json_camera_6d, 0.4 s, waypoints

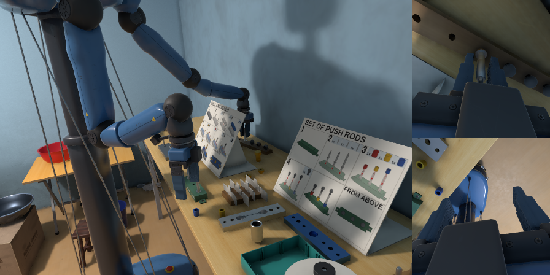R -51 135 825, 10 95 30, -30 32 -90, 94. L 216 -18 1647, 10 95 30, 76 13 -64, 24. Base. Camera 573, -10 -95 -31
{"right": {"position": [-0.051, 0.135, 0.825], "rotation": [0.948, 0.006, -0.318, -0.303, 0.319, -0.898], "gripper": 0.094}, "left": {"position": [0.216, -0.018, 1.647], "rotation": [0.642, -0.293, 0.708, 0.760, 0.126, -0.637], "gripper": 0.024}, "base": [0.000, 0.000, 0.000]}

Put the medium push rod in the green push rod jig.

{"right": {"position": [-0.051, 0.135, 0.825], "rotation": [0.948, 0.006, -0.318, -0.303, 0.319, -0.898], "gripper": 0.094}, "left": {"position": [0.216, -0.018, 1.647], "rotation": [0.641, -0.300, 0.706, 0.761, 0.129, -0.636], "gripper": 0.000}, "base": [0.000, 0.000, 0.000]}
